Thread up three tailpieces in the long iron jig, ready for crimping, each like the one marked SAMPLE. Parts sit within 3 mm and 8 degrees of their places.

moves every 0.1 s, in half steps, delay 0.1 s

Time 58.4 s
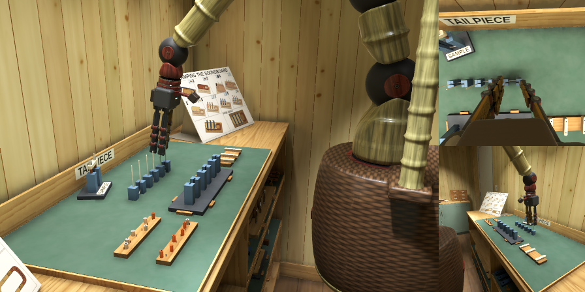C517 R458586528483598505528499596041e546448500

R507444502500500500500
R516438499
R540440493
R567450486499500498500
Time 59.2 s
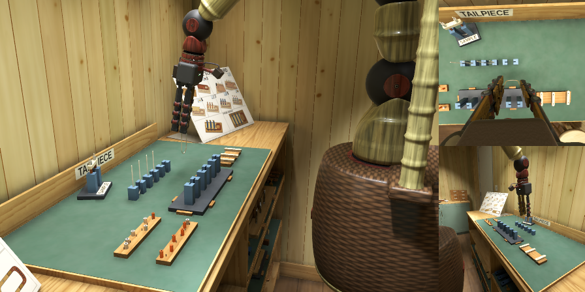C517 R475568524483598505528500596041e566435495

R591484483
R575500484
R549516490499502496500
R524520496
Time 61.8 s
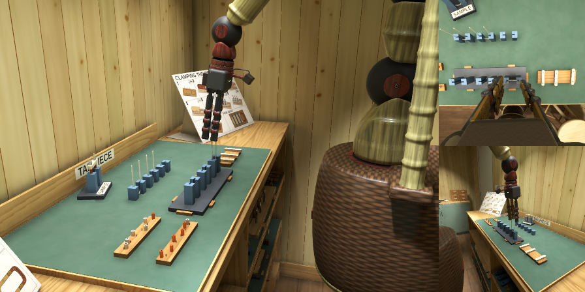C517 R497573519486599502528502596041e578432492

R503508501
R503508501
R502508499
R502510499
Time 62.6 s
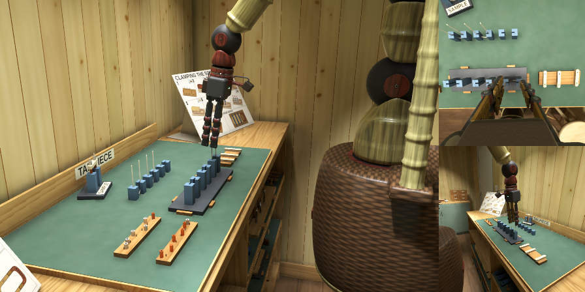C517 R496578519486599502528502596041e575434493

R503510501
R503508501
R503508501
R503508501
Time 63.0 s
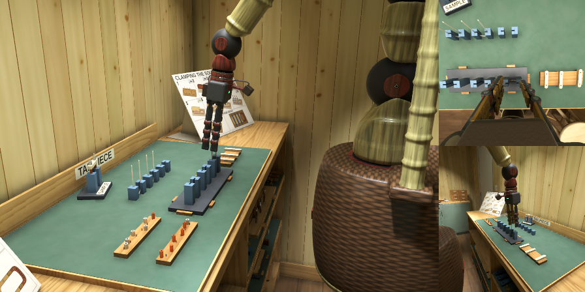C517 R496581519486599502527502596041e573435494

R503506501
R503502501500500500513
hold
hold
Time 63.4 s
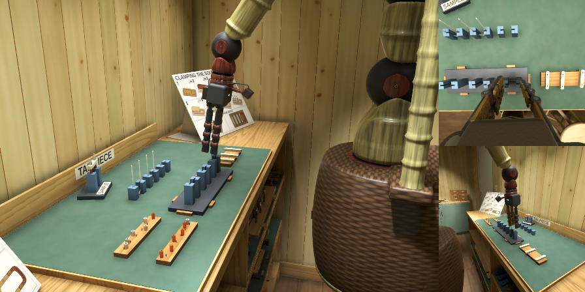C517 R496583519486599502528502596041e572435494

hold
hold
hold
hold
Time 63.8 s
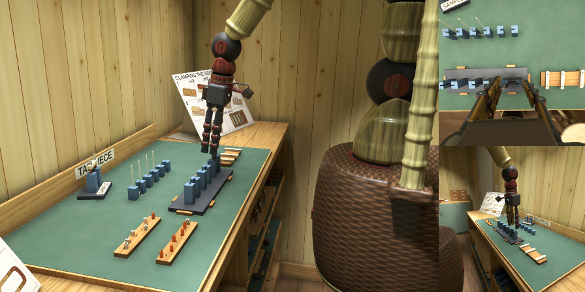C517 R496583519486599502528502596054e572435494

hold
R502480499
R500464500501500502503
R491452497
R475454494
R441464486
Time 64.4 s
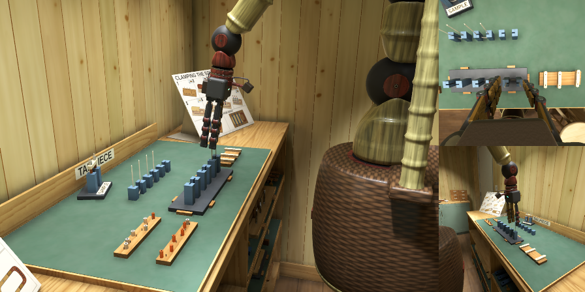C517 R496577519485599502528502596054e575433493

R411478479
R395490474502500499500
R392496472
R392498472
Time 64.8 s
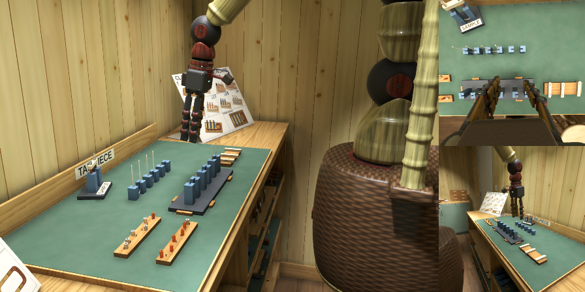C517 R480572515486599503528501596057e566436492

R396502473
R408510477501500504500
R427516482
R456522489
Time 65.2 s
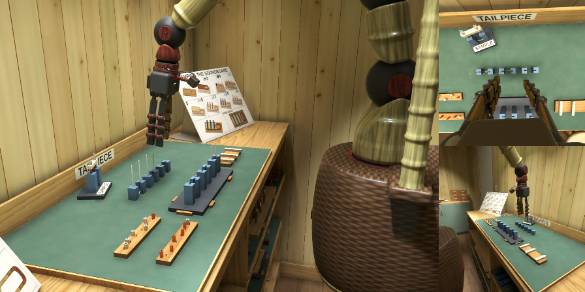C517 R458574510486599504528500596057e551442491

R482522495
R500514500
hold
hold
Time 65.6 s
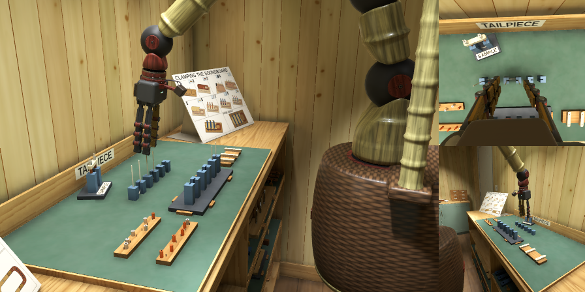C517 R451579508486599504528500596057e545446491

hold
hold
hold
R503496501
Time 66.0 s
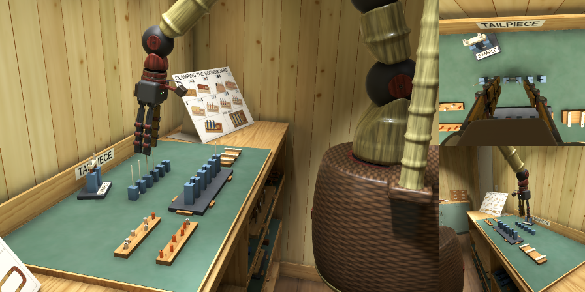C517 R452579508485599504528500596057e545446491

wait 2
R501510502
R499524504
R501534504
R501528502500500500477
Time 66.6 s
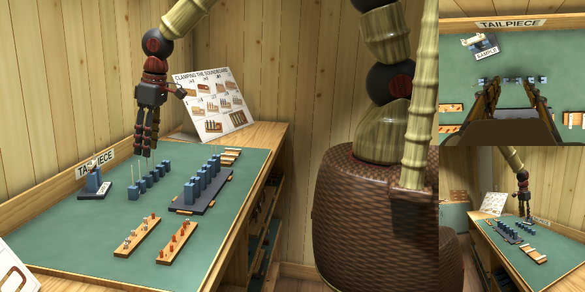C517 R451580508485599504528500596057e544448492

R502514499
R502504499
hold
hold
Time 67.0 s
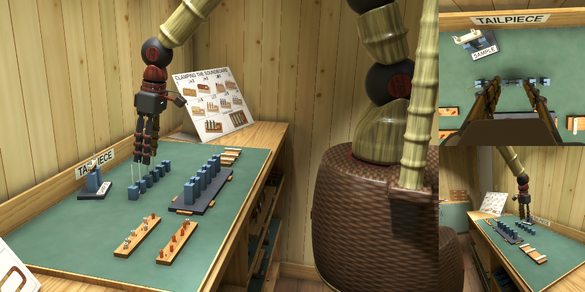C517 R451586508485599504528500596055e542449492

hold
hold
hold
hold
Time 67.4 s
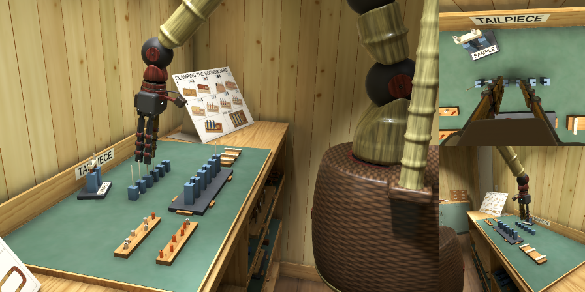C517 R451586508485599504528500596041e542450492

R503480501500500500490
R504462501
R506444500
R516440497
R543442490
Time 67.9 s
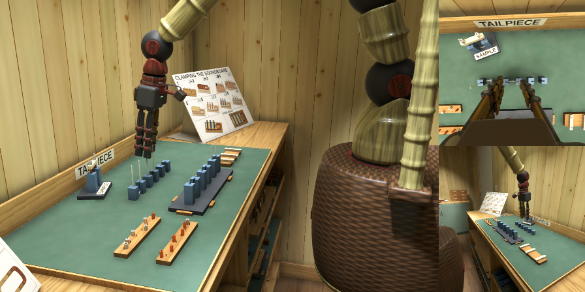C517 R451580508485599504528500596041e545447492

R572450481
R594456473
R601460469
R605464468499502498500
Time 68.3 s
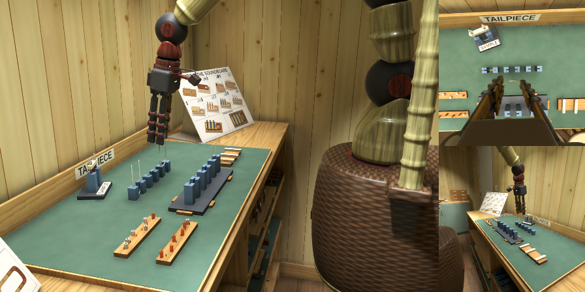C517 R460571505485599504528500596041e558438489

R603472468
R594486473
R577500479499500498500
R548512486
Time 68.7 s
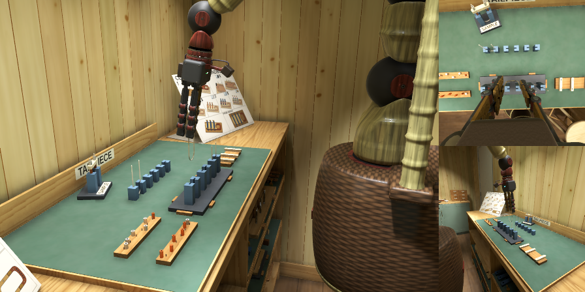C517 R483564498484599504528500596041e576431485

R523518494
R508514499
R504506501
hold
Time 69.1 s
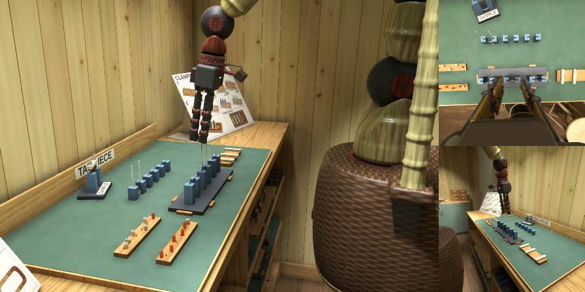C517 R489568497485599504528500596041e579431485

hold
hold
hold
hold
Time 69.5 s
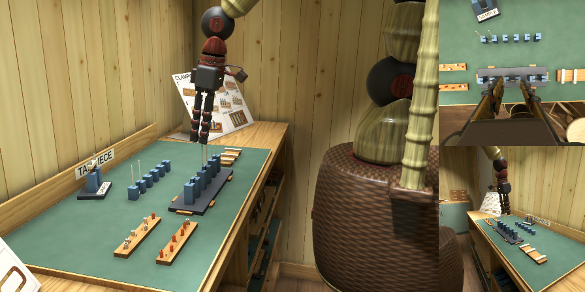C517 R490568496485599504528500596041e579431484

hold
hold
hold
R503498501
R503504501502496499500
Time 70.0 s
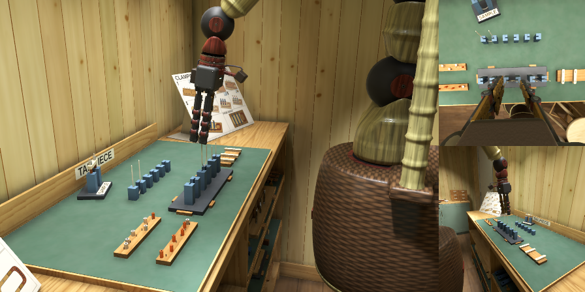C517 R490568497485599504528500596041e579431484

R501508502
R500508500
R502508499
R504508501
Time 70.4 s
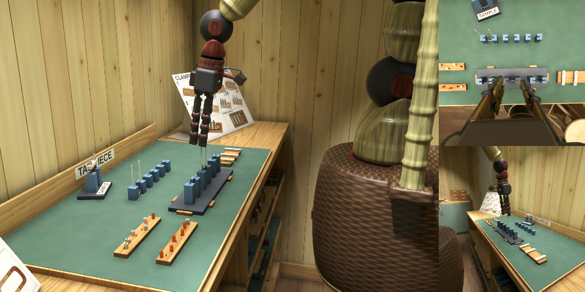C517 R489570497486599505527499596041e578432485

R505510503
R503508501
R503510501
R502508499
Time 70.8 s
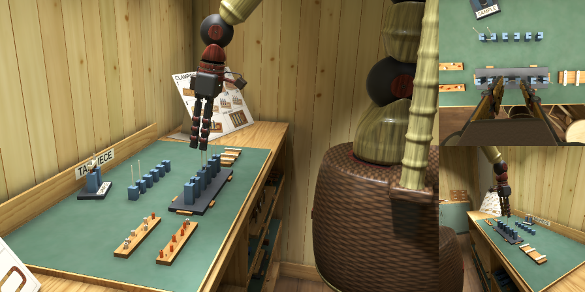C517 R489572497486599505527499596041e576432485

R503508501
R504508501
R504510501
R503510501
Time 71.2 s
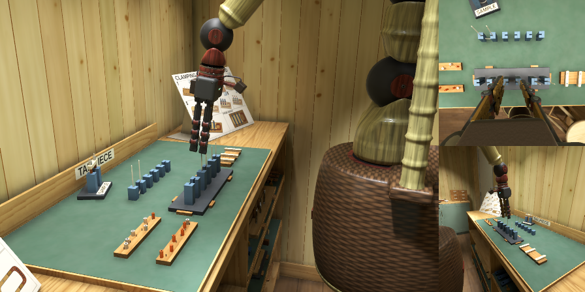C517 R489574497486599505527499596041e575433485

R503510501
R503508501
R503508501
R503508501
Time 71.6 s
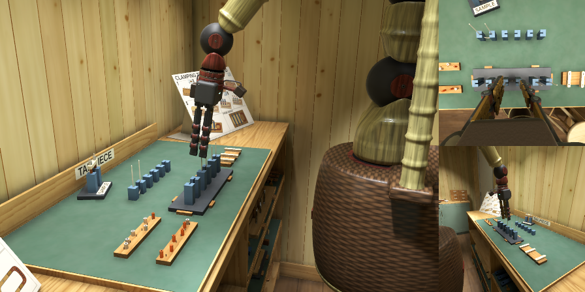C517 R489577497485599505527499596041e573434485

R503510501
R503510501
R503508501
R503508501
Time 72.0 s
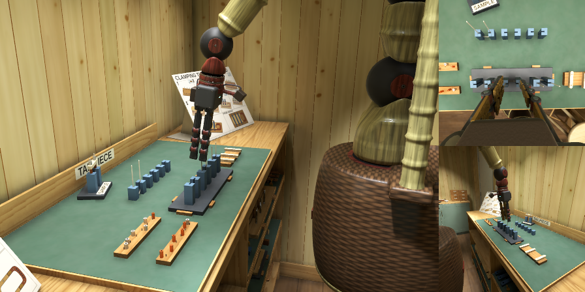C517 R489580497486599505527499596041e571435485

R504508501
R504510501
R504506501
R503502501500500500513
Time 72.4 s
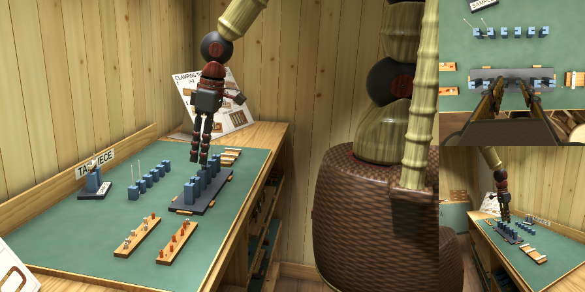C517 R489582497485599505527499596041e570436485

hold
R503498501
hold
hold
hold
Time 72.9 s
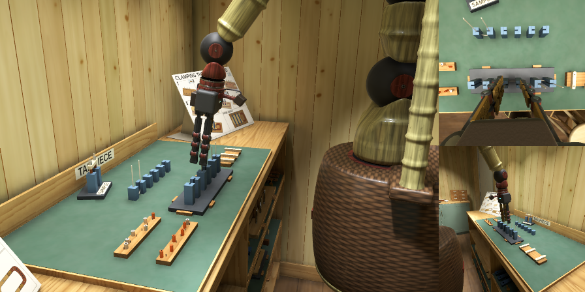C517 R489583497486599505527499596042e569436485

hold
hold
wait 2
R503480501
R500464500500500500503
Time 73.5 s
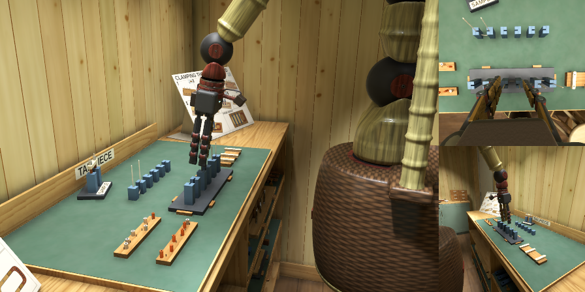C517 R489583497486599505527499596054e569436485

R491452497
R477454495
R444462489
R413476484500502500503
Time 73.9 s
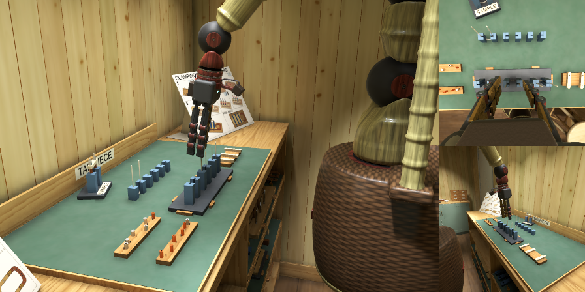C517 R487575496485599505527499596054e572434485

R394488480
R390496479
R394500480499500503500
R399502481
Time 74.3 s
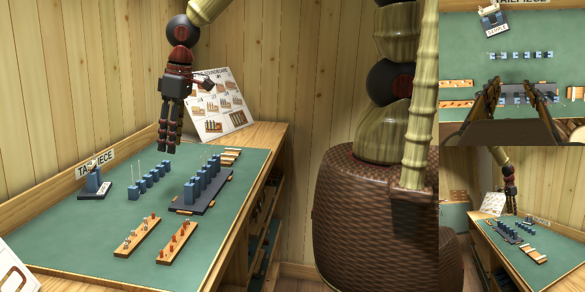C517 R470572493486599505527499596057e559438484

R412508483
R428514486
R458522493499502503500
R482522497
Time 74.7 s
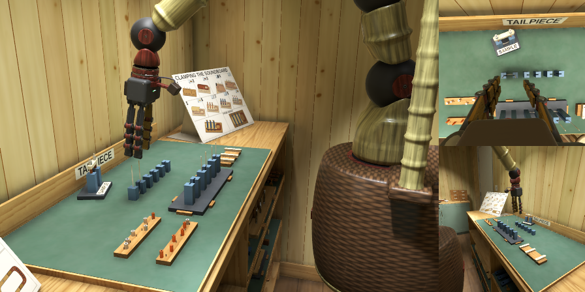C517 R448575488486599505528499596057e545446483

R498512501
hold
hold
hold
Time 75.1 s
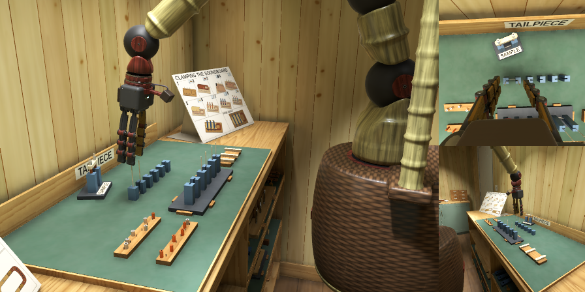C517 R445578488486599505528500596057e542448483

hold
hold
hold
hold
